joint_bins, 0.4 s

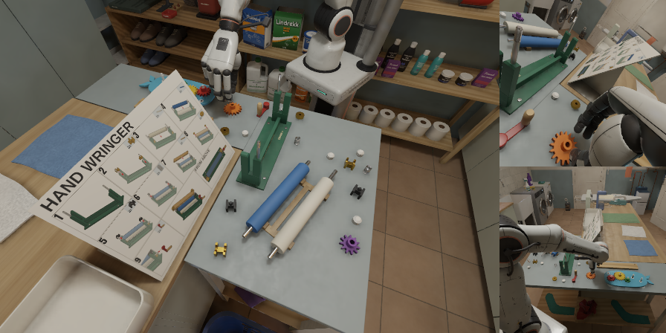R joints 20 3 124 39 41 -95, 553 -60 74, 0 1 -100, 89 45 0, 28, tips 21 42 176, 33 91 178, 8 91 178, -14 57 93, -30 55 84. Torso joints 465. Base. Camera 984 503 593, -40 -43 -81, -73 68 0

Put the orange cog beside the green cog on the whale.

125 136 136 151 114 111 52 128 128 128 128 128 128 128 128 128 128 128 128 128 128 128 128 128 128 128
